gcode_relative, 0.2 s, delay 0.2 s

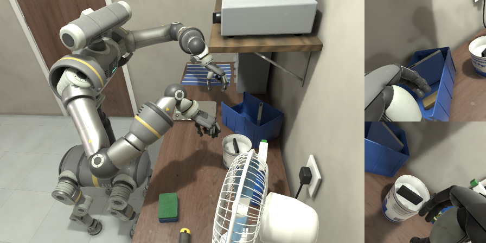R 641 -240 174, 0 0 -100, 100 0 0, 31, tips 12 18 104, 20 61 105, 5 61 105, -8 34 55, -18 33 50. L 663 30 203, -4 -26 -96, -99 17 0, 43, tips 13 -12 104, 20 -67 105, 5 -67 105, -8 -34 56, -18 -33 50. Camera 697 -912 763, -17 77 -61, 99 15 -8

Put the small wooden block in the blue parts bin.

M2
